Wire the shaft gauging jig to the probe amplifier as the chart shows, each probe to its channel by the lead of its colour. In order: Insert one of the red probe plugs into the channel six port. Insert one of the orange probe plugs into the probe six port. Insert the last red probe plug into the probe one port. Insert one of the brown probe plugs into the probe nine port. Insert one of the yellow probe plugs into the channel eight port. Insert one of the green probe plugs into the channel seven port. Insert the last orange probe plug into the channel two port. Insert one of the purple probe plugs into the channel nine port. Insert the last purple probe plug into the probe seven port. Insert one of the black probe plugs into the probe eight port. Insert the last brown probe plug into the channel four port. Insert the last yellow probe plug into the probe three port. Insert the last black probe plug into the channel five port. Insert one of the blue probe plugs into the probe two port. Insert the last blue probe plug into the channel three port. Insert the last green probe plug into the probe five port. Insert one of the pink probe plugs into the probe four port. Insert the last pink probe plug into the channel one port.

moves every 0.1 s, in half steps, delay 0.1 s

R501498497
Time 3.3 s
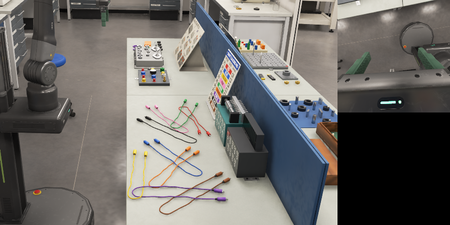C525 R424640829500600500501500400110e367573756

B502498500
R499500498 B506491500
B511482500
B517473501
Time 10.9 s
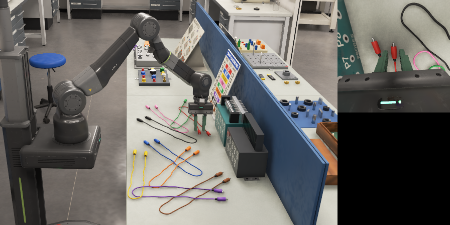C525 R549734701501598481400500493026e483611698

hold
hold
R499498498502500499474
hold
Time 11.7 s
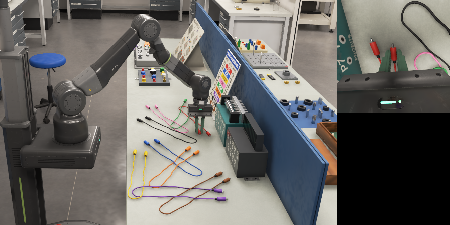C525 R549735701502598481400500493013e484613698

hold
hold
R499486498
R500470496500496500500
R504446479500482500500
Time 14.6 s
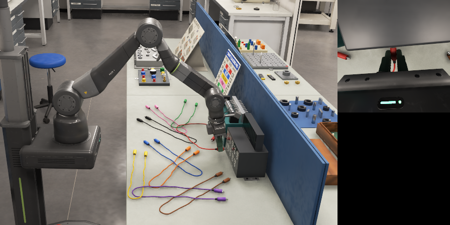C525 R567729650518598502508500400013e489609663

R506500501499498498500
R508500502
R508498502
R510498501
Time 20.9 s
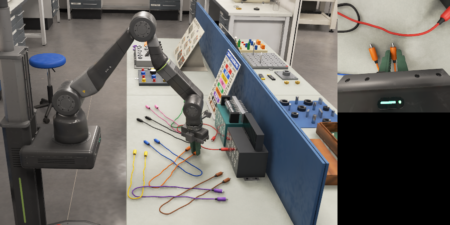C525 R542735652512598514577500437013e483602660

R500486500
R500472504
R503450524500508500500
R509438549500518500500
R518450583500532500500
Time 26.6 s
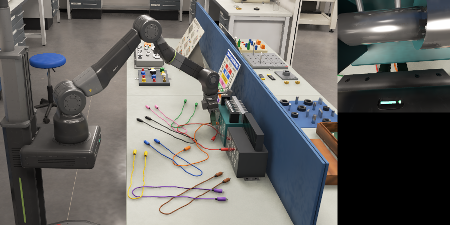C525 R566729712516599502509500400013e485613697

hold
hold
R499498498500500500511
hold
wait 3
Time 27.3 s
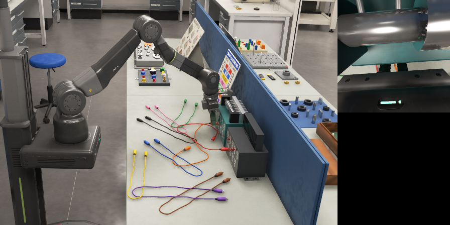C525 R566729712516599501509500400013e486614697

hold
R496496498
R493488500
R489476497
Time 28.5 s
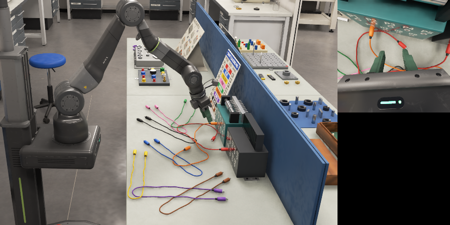C525 R556713688539590518540501409040e469593679

R500548458508478483500
R510546486504488491500
R516538507
R513526513
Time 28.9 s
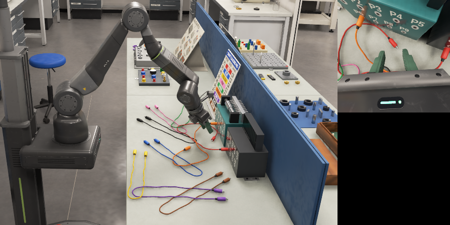C525 R557722681545585528552500414040e475595671

R506514506
R501504502
hold
hold
hold
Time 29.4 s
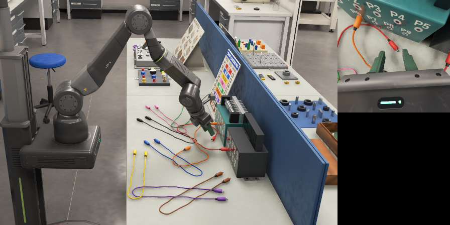C525 R558725682545585527552500414040e478598672

hold
R501504502
R505512504
R509520506
R514526508
R515530509
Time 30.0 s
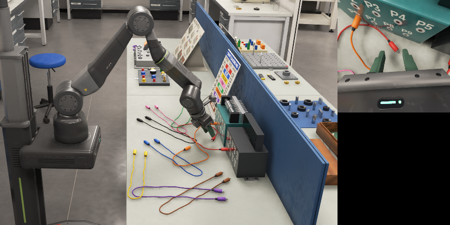C525 R560728683545585527552500414040e480600672

R515528509
R511522507
R508514505
R502506503
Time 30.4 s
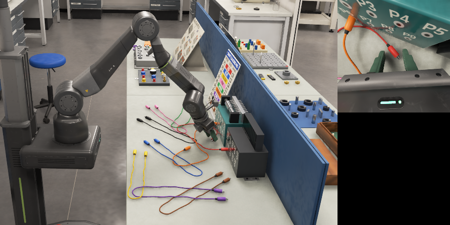C525 R563734685545585527552500414040e485605674

hold
R497498499
R499498498499500498460
hold
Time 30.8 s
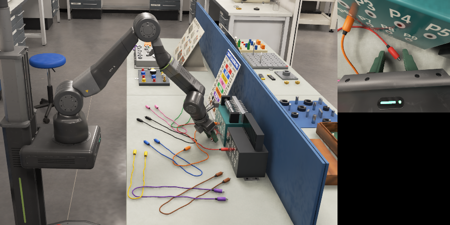C525 R564735685545585527552500414040e486606674

hold
hold
hold
hold
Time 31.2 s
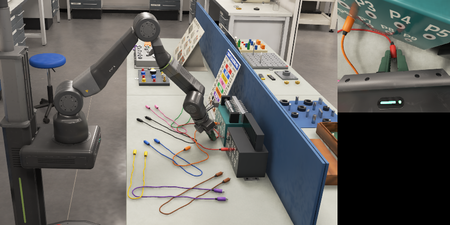C525 R564734685545585527552500414013e486606674

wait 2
R490498499500498500500
R481496495500492500500
R463494490500474500500
R448494488501456502500
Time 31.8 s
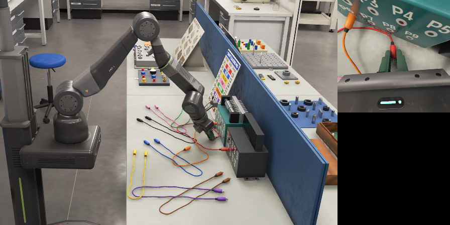C525 R562734685545585528554499416013e485605674

R443498488501438502500
R449500489500430500500
R461502491502440499500
R472502493503458501518
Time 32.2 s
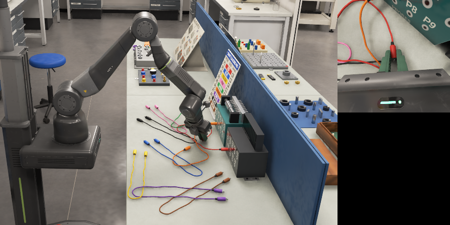C525 R551734683530585543583499444012e485604666

R485500498501480502500
R494500499
hold
hold
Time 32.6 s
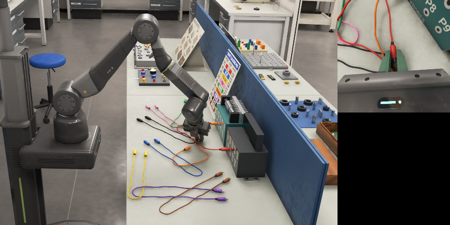C525 R548734682521585549592500460018e486605663

hold
R497498499
R497490499
R498480501
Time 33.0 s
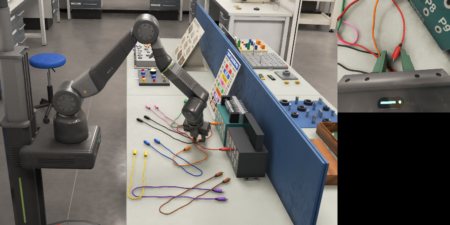C525 R548734682521585549592500460030e486605663

R498466501499498498500
R498456501
R498450501500500500500
R500452500
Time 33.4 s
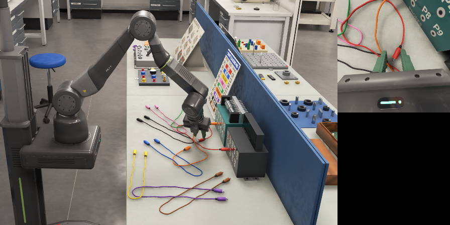C525 R548728682521585549592500461030e482601663

R499462498
R499474498
R498486501
R498494501
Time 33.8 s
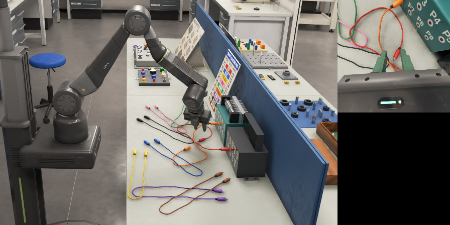C525 R548720681521585549592500461030e478597663

hold
hold
R500486500498512501500
R502472499497528502507
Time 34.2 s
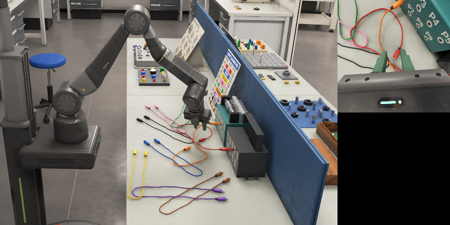C525 R548720682521585548592500460030e477597664

R503452498495550503500
R505442497493568504511
R505448497491572505500
R505462497494568506500
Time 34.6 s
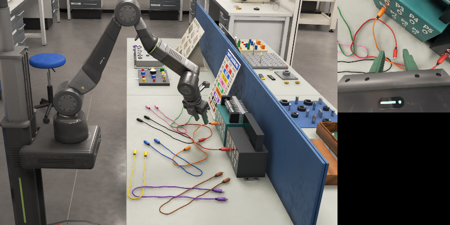C525 R549711681533587536574500433041e468590667

R505474497495566508500
R502484496497566507500
R501492497497566507500
R501498497500568507503
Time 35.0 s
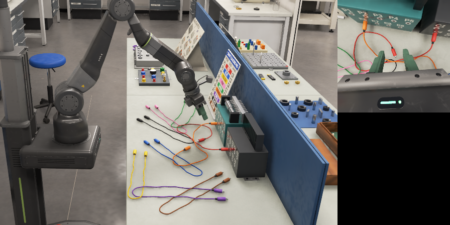C525 R550705680541590515533500406041e461586674

R500506496500572507500
R497510495501576509500
R497516495502582511500
R496520498504588510500
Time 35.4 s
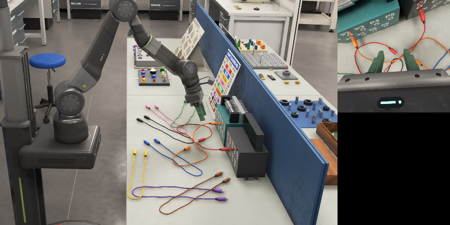C525 R550706680535593491475500403044e462588679

R494526499505592509500
R493530500507592507500
R494532501510592508500
R494532501510592505500
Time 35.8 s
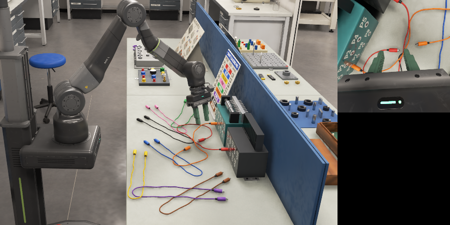C525 R550713680517596477420500440044e470594684

R495532503511592503500
R494532506513590502500
R494530506512586500500
R496528505511580498500
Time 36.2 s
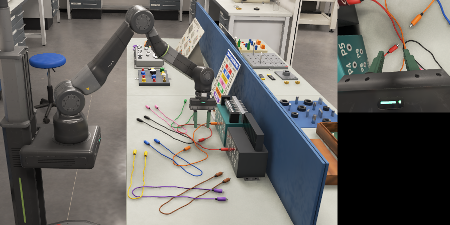C525 R549720681500598479400500502044e478602686

R499522506508562497500
R499514503506544499500
R497506502504522500500
R497502499502508499500
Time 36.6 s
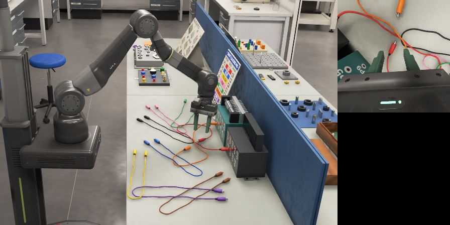C525 R549724682493599486409500542044e483605685

hold
hold
R500508500502512499488
R502522499503526498500
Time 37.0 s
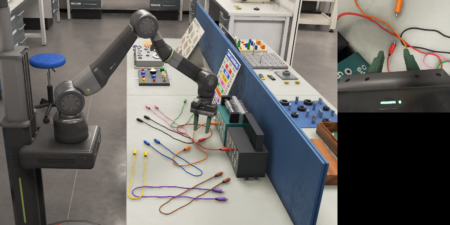C525 R549724682493599486410500544044e483606685

R502540499503538498500
R502548499503540498500
R501542497503526498500
R499526498502510499468
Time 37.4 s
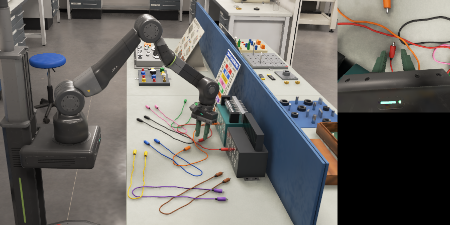C525 R549733682492599491425500566032e487610685

R497512499
hold
hold
hold
hold
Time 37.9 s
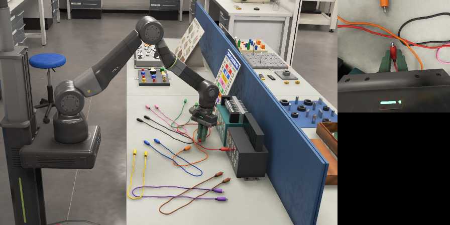C525 R550735682492599491426500568013e489612685

hold
R497490499
R498474501500494500500
R501444509499476498500
R501424521500454500500
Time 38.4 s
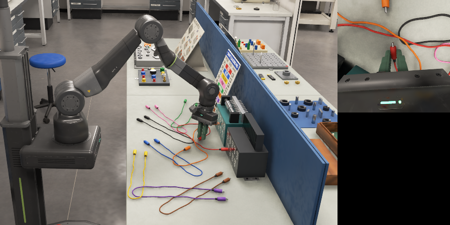C525 R550732682492599491424500565013e487611685

R504426533500430500500
R507442542500414500500
R507456545500406500500
R508462547500406500500
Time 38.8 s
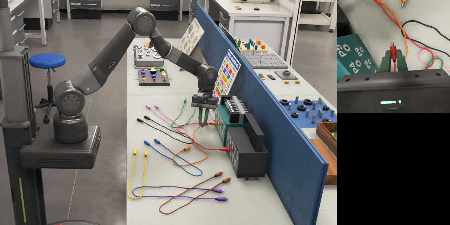C525 R551718690498599488401500517013e480604687

R507468545500406500500
R508472547500406500500
R508476547500406500500
R506482548500406500500
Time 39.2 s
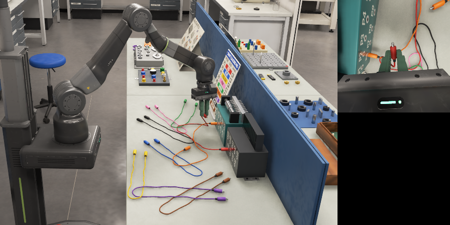C525 R553712700506599489414500450013e475601691

R506488548500406500500
R506492548500406500500
R509500546502406499500
R514508545502410499500
